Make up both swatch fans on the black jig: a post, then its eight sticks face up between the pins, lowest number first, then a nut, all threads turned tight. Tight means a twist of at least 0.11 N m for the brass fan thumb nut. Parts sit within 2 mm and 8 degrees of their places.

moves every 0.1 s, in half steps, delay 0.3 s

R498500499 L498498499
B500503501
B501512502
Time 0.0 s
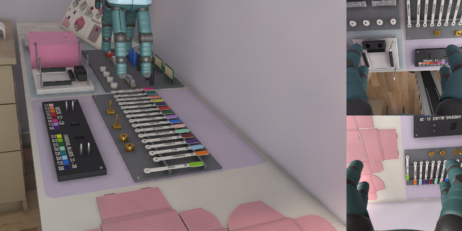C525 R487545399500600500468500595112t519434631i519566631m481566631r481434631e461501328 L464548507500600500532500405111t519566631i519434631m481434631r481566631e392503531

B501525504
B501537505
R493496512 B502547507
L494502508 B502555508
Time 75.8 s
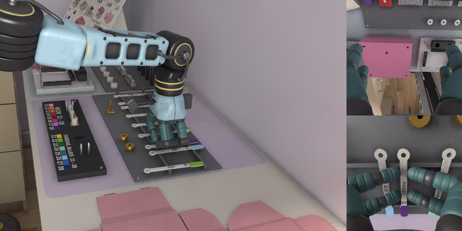C525 R506607433500600500462500593004t519490608i519510609m481510609r481490609e444537391 L438547572500600500539500408111t519566631i519434631m481434631r481566631e364503592

Rt500500499i500499499m500499499r500501499
Rt500501498i500496497m500496497r500504497
hold
Rt500502499i500496498
R497500498
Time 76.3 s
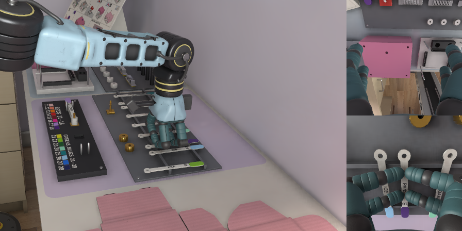C525 R506607433500600500462500593000t519492608i519508608m481508608r481492608e444537391 L438547573500600500539500408111t519566631i519434631m481434631r481566631e364503592

R496490499
R492476501500496500500
R473458512500482500500
R450446524500462500500
R418452540500436500500e486478463
R388466554500412500500e483480461
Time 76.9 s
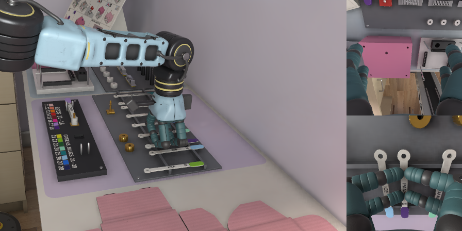C525 R506605433500600500462500592000t519492608i519508608m481508608r481492608e443536389 L438548572499600500539500408111t519566631i519434631m481434631r481566631e364503592

R361482566499392502500
R344492575499378502500
R333498579500370503500
R332498581500368503500
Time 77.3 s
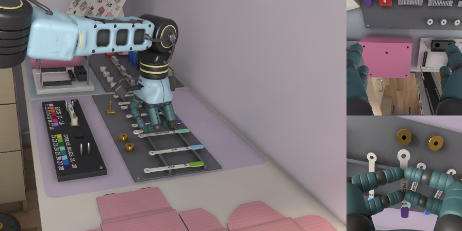C525 R493598439501600500433501574000t519492608i519508608m481508608r481492608e440533383 L438547572499600500539500408111t519566631i519434631m481434631r481566631e364503592

R341500576500376503500
R357502568500388503500
R387504553500410503500
R416506538500434503500
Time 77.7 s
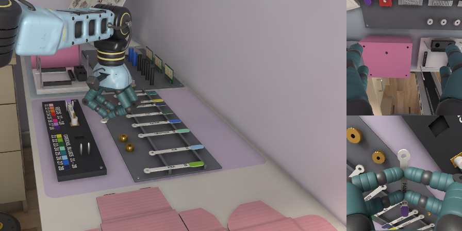C525 R465598453501600500400501507000t519492608i519508608m481507607r481494607e439534381 L438547572499600500539500408111t519566631i519434631m481434631r481566631e364503592

R449504523500460503500
hold
hold
hold
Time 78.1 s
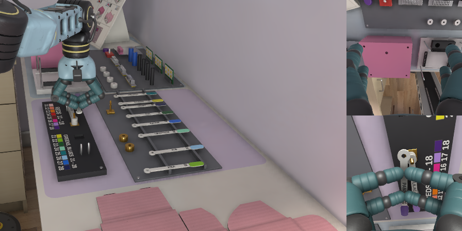C525 R451599459501600500405501468000t519492608i519508608m481507607r481494607e440536384 L438547573500600500539500408111t519566631i519434631m481434631r481566631e364503592

R497500500
hold
hold
R500500500504500501500
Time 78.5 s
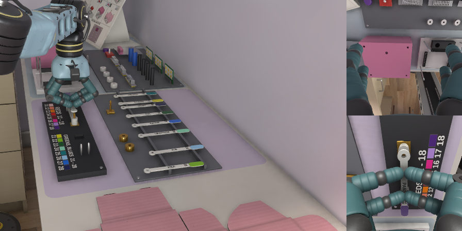C525 R449599460500600500407500463000t519492608i519508608m481507607r481494607e440537384 L438547573500600500539500408111t519566631i519434631m481434631r481566631e364503592

R500502500509498502500
hold
R498504499
R498504499502500501500
R498506499
R498508499
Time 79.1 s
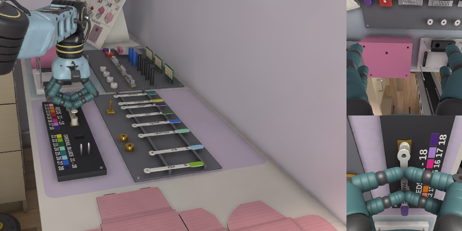C525 R449599460499600503407500462000t519492608i519508608m481507607r481494607e439536383 L438547573500600500539500408111t519566631i519434631m481434631r481566631e364503592

R497510500
R497514500
R498514499t500502499i500497498m500498499r500502499
R498512499t500501500i500499500m500499500r500501500
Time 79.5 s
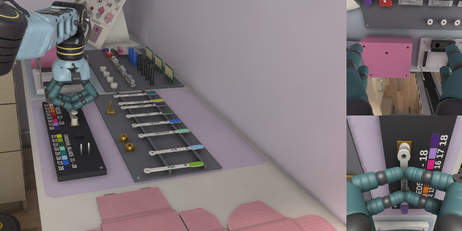C525 R449601460498600504407500462000t519492608i519508608m481507607r481494607e439537383 L438547573500600500539500408111t519566631i519434631m481434631r481566631e364503592

Rt500499500i500501500m500501500r500499500
Rt500496500i500503500m500503500r500497500
hold
Ri500503500m500503500r500496500
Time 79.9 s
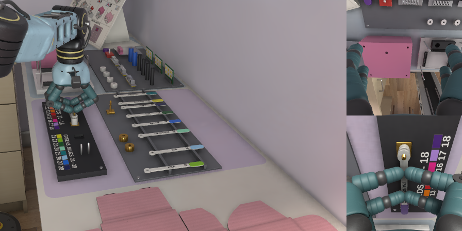C525 R449603460498600504407500462000t519492608i519508609m481507608r481494608e439538383 L438547573500600500539500408111t519566631i519434631m481434631r481566631e364503592

Rm500503501r500497501
hold
Rt500500501
Rr500499501
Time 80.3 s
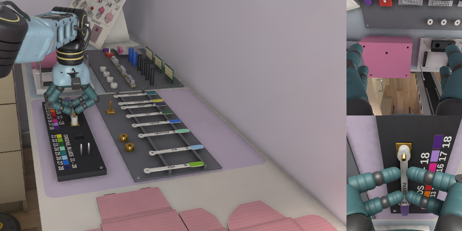C525 R449603460498600504407500462007t519488608i519511609m481510608r481490608e439538383 L438547573500600500539500408111t519566631i519434631m481434631r481566631e364503592

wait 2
R502486497497500498500
R512472491492496497500
R543468475492490497500
R575474457494482498500t500494500i500506501m500506501r500494500
R610484439498474499500
